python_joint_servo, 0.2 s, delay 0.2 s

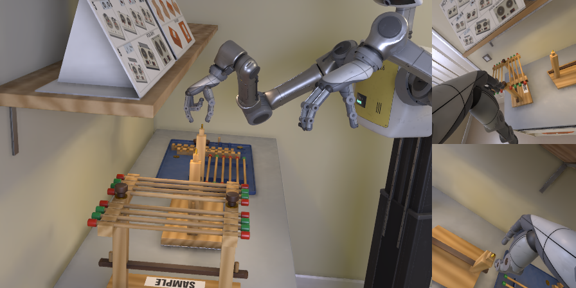R joints 49 24 -28 110 23 -115 66, 670 -141 312, -4 12 -99, 95 -31 -8, 22, tips 14 23 134, 17 76 136, 7 47 80, -11 43 71. L joints 22 86 8 130 80 -89 46, 519 431 460, 0 0 -100, -100 0 0, 104, tips 9 10 133, 25 -112 135, 6 -113 135, -11 -113 131. Torso joints 891. Base. Camera 1093 1421 755, -28 -91 -31, -96 28 6
right.servo_j([0.852, 0.411, -0.484, 1.924, 0.408, -2.012, 1.145])
right.gripper.move(0.022)
right.move_thumb(0.014, 0.023, 0.134)
right.move_index(0.017, 0.076, 0.136)
right.move_middle(0.007, 0.047, 0.080)
right.move_ring(-0.011, 0.043, 0.071)
left.servo_j([0.392, 1.495, 0.136, 2.277, 1.389, -1.548, 0.800])
left.gripper.move(0.104)
left.move_thumb(0.009, 0.010, 0.133)
left.move_index(0.025, -0.112, 0.135)
left.move_middle(0.006, -0.113, 0.135)
left.move_ring(-0.011, -0.113, 0.131)
torso.move(0.891)
base.move(0.000, 0.000, 0.000)

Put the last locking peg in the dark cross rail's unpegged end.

right.servo_j([0.742, 0.736, -0.408, 2.105, 0.782, -1.922, 1.277])
right.gripper.move(0.010)
right.move_thumb(0.014, 0.027, 0.134)
right.move_index(0.016, 0.073, 0.134)
right.move_middle(0.007, 0.048, 0.080)
right.move_ring(-0.011, 0.043, 0.072)
left.servo_j([0.386, 1.494, 0.140, 2.276, 1.388, -1.547, 0.797])
